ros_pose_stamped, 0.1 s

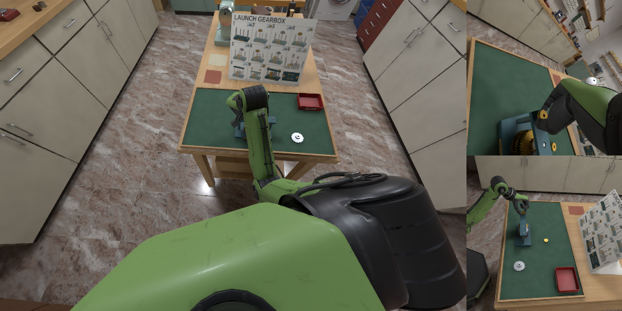R 535 -170 129, 12 -28 -95, 93 38 0, 7, tips 17 31 124, 16 64 125, 6 43 68, -10 40 60. Base. Camera 110 -18 639, 43 -13 -89, -29 -96 0
pose: {position: {x: 0.5347, y: -0.1700, z: 0.1290}, orientation: {x: 0.551, y: 0.821, z: -0.085, w: 0.128}}
gripper: {position: 0.0073}
thumb: {thumb_x: 0.0170, thumb_y: 0.0314, thumb_z: 0.1240}
index: {index_x: 0.0157, index_y: 0.0640, index_z: 0.1252}
middle: {middle_x: 0.0063, middle_y: 0.0434, middle_z: 0.0677}
ring: {ring_x: -0.0099, ring_y: 0.0402, ring_z: 0.0595}
base: {forward: 0.0000, left: 0.0000, turn_left: 0.000}

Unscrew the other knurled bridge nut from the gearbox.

pose: {position: {x: 0.5339, y: -0.1686, z: 0.1278}, orientation: {x: 0.376, y: 0.881, z: -0.154, w: 0.241}}
gripper: {position: 0.0000}
thumb: {thumb_x: 0.0160, thumb_y: 0.0434, thumb_z: 0.1199}
index: {index_x: 0.0167, index_y: 0.0530, index_z: 0.1212}
middle: {middle_x: 0.0063, middle_y: 0.0434, middle_z: 0.0656}
ring: {ring_x: -0.0099, ring_y: 0.0412, ring_z: 0.0575}
